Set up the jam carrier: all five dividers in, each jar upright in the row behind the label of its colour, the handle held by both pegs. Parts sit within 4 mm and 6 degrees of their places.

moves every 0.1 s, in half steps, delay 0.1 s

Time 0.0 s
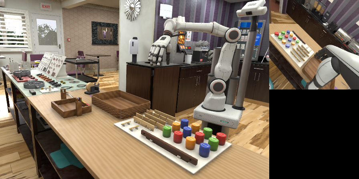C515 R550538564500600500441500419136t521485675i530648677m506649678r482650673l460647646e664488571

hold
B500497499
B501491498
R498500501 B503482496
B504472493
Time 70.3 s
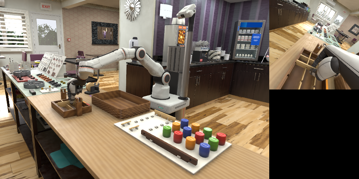C515 R395604545483599498443492582000t522555676i523576678m509564589r486561579l469559572e506525588

R501498502
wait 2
R503502501
R503506501
R503508501
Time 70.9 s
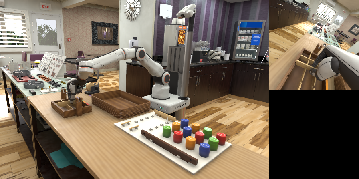C515 R395605545483599498443492582000t522555676i523576678m509564589r486561579l469559572e506525588

R501508502
R499504503
R498502504
R503500501
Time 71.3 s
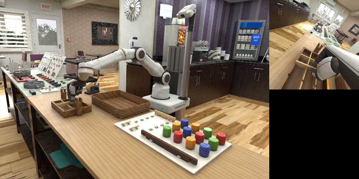C515 R395606545484599498444492582000t522555676i523576678m509564589r486561579l469559572e506526588

R508500498
R506500499
R499500503
hold
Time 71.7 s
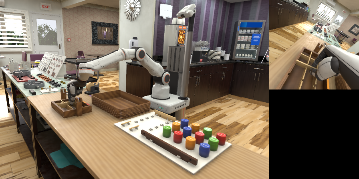C515 R395607545483599498443492582000t522556676i523576678m509564589r486561579l469559572e506526588

hold
hold
R501496502
R501492502
R501490502
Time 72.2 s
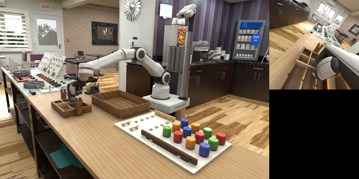C515 R395606545484599498444492582000t522555676i523576678m509564589r486561579l469559572e506526588

R501488502
R501490502
R501490502
hold
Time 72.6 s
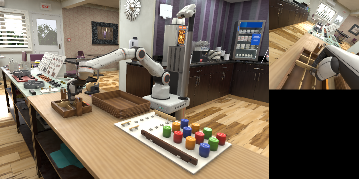C515 R395604545483599498443492582000t522555676i523576678m509564589r486561579l469559572e506525588

hold
hold
hold
R504500502497500502500
R504502502495500503500
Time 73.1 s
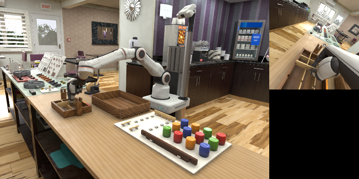C515 R395605545483599497444493582000t522555676i523576678m509564589r486561579l469559572e506524589

R502502503
R501506502498500501500
R501506502
R503504501
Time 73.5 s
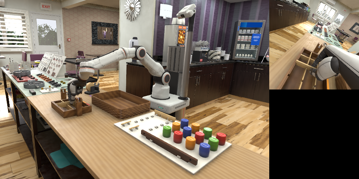C515 R395606545482598495444493582000t522555676i523576678m509564589r486561579l469559572e507524589

R502502499
R502500496
R501500502
R500500507
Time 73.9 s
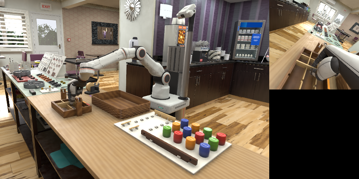C515 R395606545482598495444493582000t522556676i523576678m509564589r486561579l469559572e507524589

hold
R501500502
R503502498
hold
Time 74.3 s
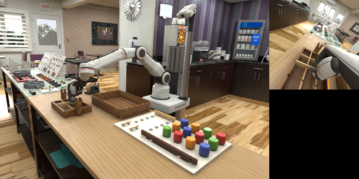C515 R395607545482598495444493582000t522556676i523576678m509564589r486561579l469559572e507524589

hold
hold
R501502502
R501506502
R501508502
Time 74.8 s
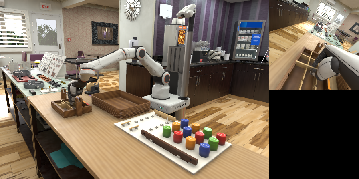C515 R395608545482598495444493582000t522556676i523576678m509564589r486561579l469559572e507524589

R501510502
R501510502
R501498502
hold
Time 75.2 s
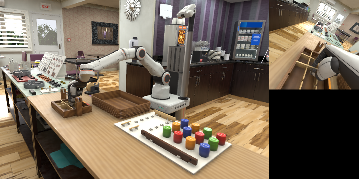C515 R395608545482598495444493582000t522556676i523576678m509564589r486561579l469559572e506524589

hold
hold
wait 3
R504502502496500505500
R505506504490502511500
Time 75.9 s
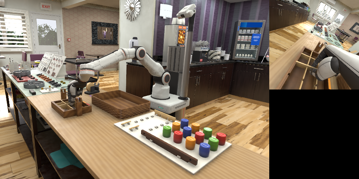C515 R395608545481598495444493582000t522556676i523576678m509564589r486561579l469559572e507523589

R505510504490502511500
R502514503
R501498502500500500500
hold
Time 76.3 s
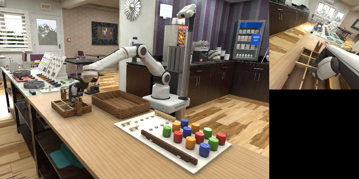C515 R395609545476597491444494583000t522555676i523576678m509564589r486561579l469559572e509520591

hold
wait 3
R501494502498500501500
R501490502
R501486502
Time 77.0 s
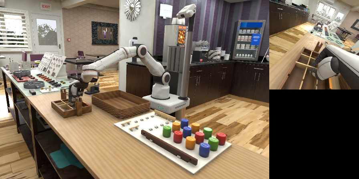C515 R395608545476597490444494583000t522555676i523576678m509564589r486561579l469559572e509520591

R503486501
R503488501
R501488502
R500486500
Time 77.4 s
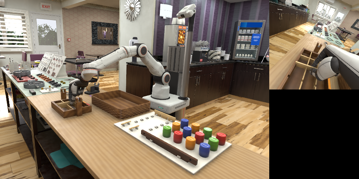C515 R395606545476597490444494583000t522556676i523576678m509564589r486561579l469559572e510519591

R500486500
hold
hold
hold
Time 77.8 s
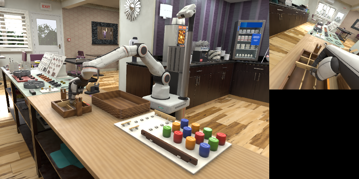C515 R395604545476597490444494583000t522555676i523576678m509564589r486561579l469559572e510519592

R502500503498500504500
R503504505494500509500
R505506504492500510500
R504506502
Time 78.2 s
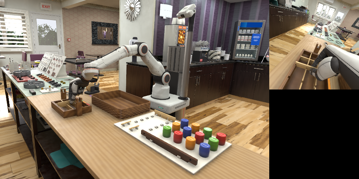C515 R395605546471595487445495583000t522555676i523576678m509564589r486561579l469559572e511516593

R501504502
R500506500
R499504503
R498502504
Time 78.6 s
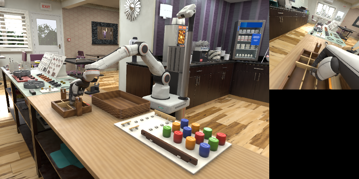C515 R395607545471595486445495583000t522555676i523576678m509564589r486561579l469559572e511517593

R499500503
R506500499
R508502498
R504502500
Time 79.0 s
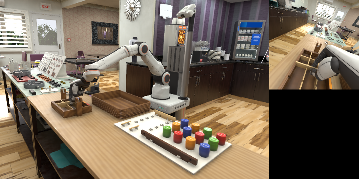C515 R396607545471595486445495583000t522556676i523576678m509564589r486561579l469559572e511517593

R499502503
hold
hold
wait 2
R498498501
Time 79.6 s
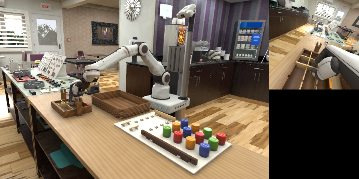C515 R395607545471595486445495583000t522555676i523576678m509564589r486561579l469559572e511517593

hold
hold
R499498503
R499500503
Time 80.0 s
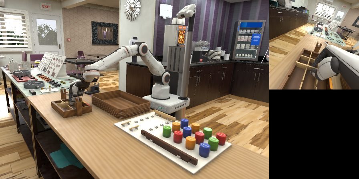C515 R395607545471595486445495583000t522555676i523576678m509564589r486561579l469559572e511517593

hold
R502500499t501514495
hold
R503498498
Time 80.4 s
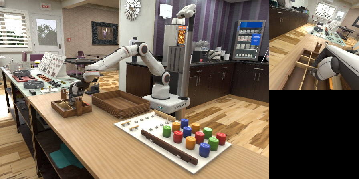C515 R395608545471595486445495583000t521556676i523576678m509564589r486561579l469559572e511517593

hold
R501500502
hold
R501502502
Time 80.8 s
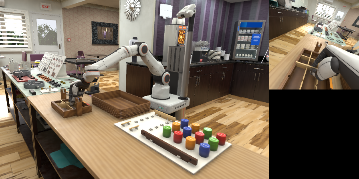C515 R395608545471595486445495583000t521556676i523576678m509564589r486561579l469559572e511517593

R501502502
hold
hold
hold
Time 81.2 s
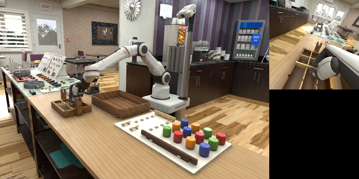C515 R395609545471595486445495583000t521556676i523576678m509564589r486561579l469559572e511517592

R501500502
R501504502
R501506502
R501506502
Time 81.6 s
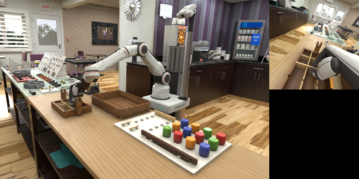C515 R395609545471595486445495583000t521556676i523576678m509564589r486561579l469559572e511518592

R501506502
R501506502
hold
R503500501
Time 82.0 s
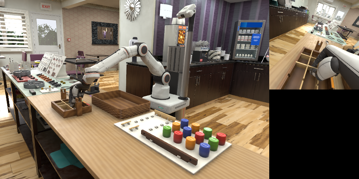C515 R395611545471595486445495583000t521556676i523576678m509564589r486561579l469559572e510518592

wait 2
R501498502t502512496i502488496
Rt501506498i501495498
Rt500499500i500501500
hold
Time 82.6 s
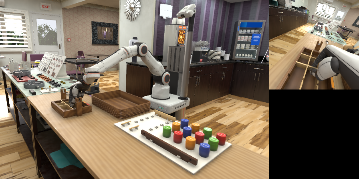C515 R395611545471595486445495583000t521555676i523577678m509564589r486561579l469559572e510518592

Rt500498500i500501500
Rt500498500i500502500
Rt500496500i499504500
Rt500495500i499507500m500498507r500498506l501497504
Ri499505500m500499506r500498505l501496505
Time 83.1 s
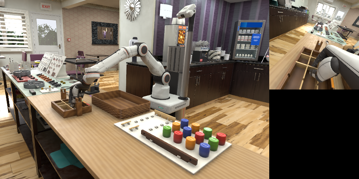C515 R395611545471595486445495583001t521550676i523582678m509563591r486560581l469558573e510518592

R501492502m500499510r500498510l500499506
R501474502m500501506l500499504
R504450500500498500500m499501505r500500505
R520418497503492501500m499500503r500500503l501500502
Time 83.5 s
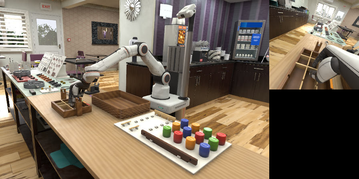C515 R395606545471595486444495583004t521548676i522585678m509563601r486558590l469556580e512516593

R540398492506486499500i500501500m500500503r500500503l501500502
R570404485511480498500m500500503l501500502
R598424480513476499500r500499502l500500503
R618444474515472498500m500499502
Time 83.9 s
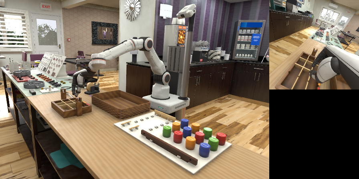C515 R410586542473596489433490573005t521548676i522586678m509563604r486558593l470556583e525504599

R622462474517470497500
R624476473517466497500l501500501
R631480473517464494500
R630488474517464494500
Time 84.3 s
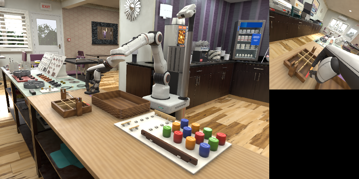C515 R437579537476597494417482552004t521548676i522586678m509562606r486557594l470556585e541494607

R629494472518464496500
R632498470520460495500
R629500472520460495500
R627502473520460495500
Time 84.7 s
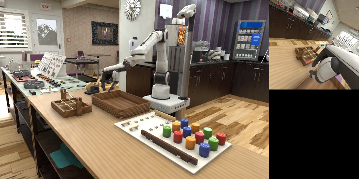C515 R465579531478597502406478524004t521548676i522586678m509562606r486557594l470556585e553490615

R631500473520460495500
R630500471519462493500
R629502472519462493500
R627504473519462493500
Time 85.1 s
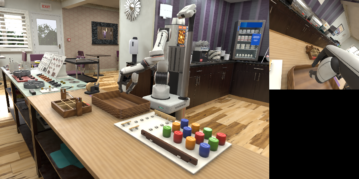C515 R493579525477597510403478492004t521548676i522586678m509562606r486557594l470556585e559489621

R630506471519462493500
R630510471517464494500
R629516472516466492500
R630526474516468492500
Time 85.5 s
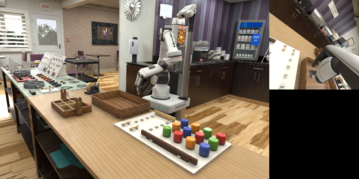C515 R522580519475595517408483464004t521548676i522586678m509562606r486557594l470556585e562489622

R622536474515470493500
R608550478513474494500
R587560481510480494500
R561564488507484496500
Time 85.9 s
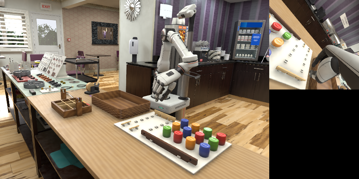C515 R545591514473594522417489445004t521548676i522586678m509562606r486557594l470556585e566490614

R535562495504488495500
R515550498502494496500
R504532500501496497500
R501516502
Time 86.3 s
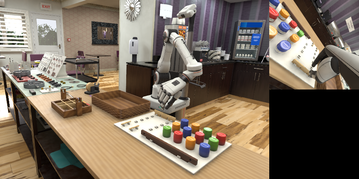C515 R550601513472593523421491440004t521548676i522586678m509562606r486557594l470556585e568492609

hold
hold
R498500501
R500512500
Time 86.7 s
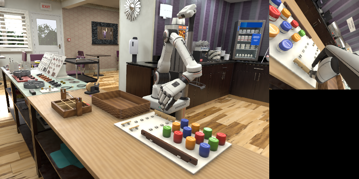C515 R550602513473594523421491440004t521548676i522586678m509562606r486557594l470556585e568492609

R500524500497500499500
R500530500
R498528501t500501500i500498500
R498520501m500500499r500500499
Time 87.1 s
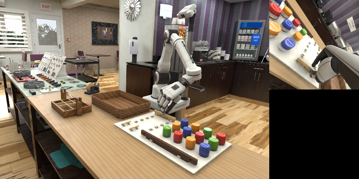C515 R550608512473594522421491440004t521548676i522585678m509562606r486557594l470556585e569493606

R499510503t501505499i501494498m500500496r500501496l500500497
R499506503t500503500i500496500m499500500r500500499l500499500
R500504500t500502501m500500502r500500501l500500501
R500502500t500501501i500499501
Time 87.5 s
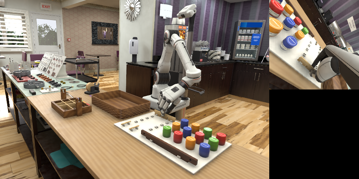C515 R550610513473594522421491440000t522551676i523581678m509562605r486557593l470555584e569493605

Rt500503500i501496500
Rt500505500
Ri500496500
Rt500501499i500498499
